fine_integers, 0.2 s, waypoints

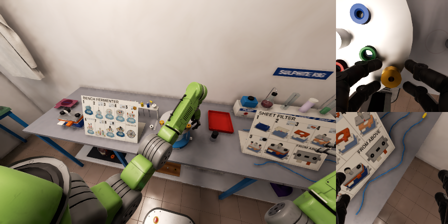R 425 -613 1119, 33 -47 -82, -82 -57 0, 126, tips 18 -74 147, 18 74 147, -18 74 147, -18 -74 147. L 576 -15 1014, 3 1 -100, 19 -98 -1, 30, tips 19 24 147, 18 -22 146, -18 -25 147, -18 25 146. Base. Camera 114 14 1572, 69 15 -70, 21 -98 0
42480,-61289,111866,24455,-12759,7702,12610,1842,-7387,14666,1842,7369,14672,-1842,7368,14672,-1842,-7369,14672,57563,-1528,101399,-31174,-2916,-442,3026,1856,2449,14653,1842,-2177,14601,-1842,-2450,14696,-1842,2478,14648,0,0,0

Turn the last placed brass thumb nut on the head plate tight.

42489,-61277,111867,24453,-12758,7707,12610,1842,-7381,14669,1842,7362,14675,-1842,7362,14675,-1842,-7362,14674,57481,-1493,101117,-31246,-2916,-13,3292,1856,2496,14658,1842,-2508,14675,-1842,-2490,14698,-1842,2528,14652,-7,-13,1
